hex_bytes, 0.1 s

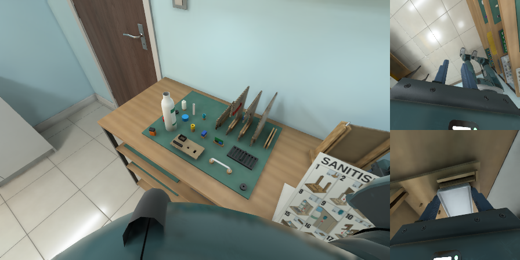R 600 590 243, -15 99 4, -31 0 -95, 73. L -400 218 121, 0 100 0, 98 0 21, 31. Base. Head -12 48. Camera 634, 0 74 67, 100 0 0

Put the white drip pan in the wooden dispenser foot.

8048008168008008005E0800800800800800800B8A800800800800800
